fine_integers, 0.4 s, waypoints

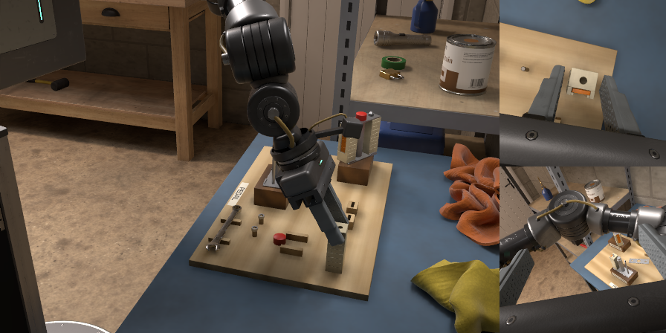R 399 -36 497, 36 90 -23, 91 -40 -15, 110. L 720 64 85, 48 12 -87, 23 -97 0, 38. Base. Camera 963 -623 558, -44 77 -46, 87 50 1
39862,-3621,49667,-17335,-9943,-12369,11000,72041,6361,8532,-29588,-3491,-7889,3808,0,0,0

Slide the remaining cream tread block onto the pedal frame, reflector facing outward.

39847,-3602,49670,-17333,-9944,-12373,11000,72041,6395,8524,-29588,-3495,-7908,2108,-7,0,0
